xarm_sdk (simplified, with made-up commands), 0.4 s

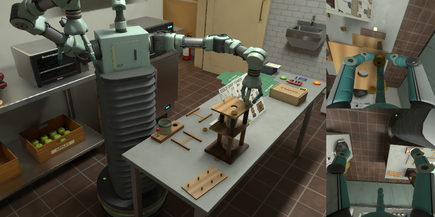R 363 -267 607, 0 0 -100, 0 100 0, 142, tips 0 -82 147, 71 41 147, -71 41 147. L 554 515 303, 1 0 -100, 40 92 0, 32, tips 0 23 146, 21 -12 146, -21 -13 146. Base. Camera 1543 -372 1001, -80 33 -51, 38 92 -1
right.set_servo_cartesian([363.1, -266.7, 607.4, 179.9, 0.0, -180.0])
right.set_gripper_position(850)
right.move_thumb(0.0, -81.8, 146.7)
right.move_index(70.7, 40.8, 146.7)
right.move_middle(-70.7, 40.8, 146.7)
left.set_servo_cartesian([553.9, 514.8, 302.9, 179.9, 0.4, 156.7])
left.set_gripper_position(190)
left.move_thumb(0.0, 23.4, 145.7)
left.move_index(20.8, -12.3, 146.1)
left.move_middle(-20.7, -12.6, 145.9)
base.move(0.0, 0.0, 0.0)

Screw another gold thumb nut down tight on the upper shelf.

right.set_servo_cartesian([363.3, -267.0, 607.3, 179.9, -0.1, -180.0])
left.set_servo_cartesian([553.7, 513.7, 303.3, 180.3, 0.3, 213.5])
left.set_gripper_position(186)
left.move_thumb(0.0, 23.1, 145.5)
left.move_index(19.6, -12.8, 146.0)
left.move_middle(-21.0, -12.2, 145.6)
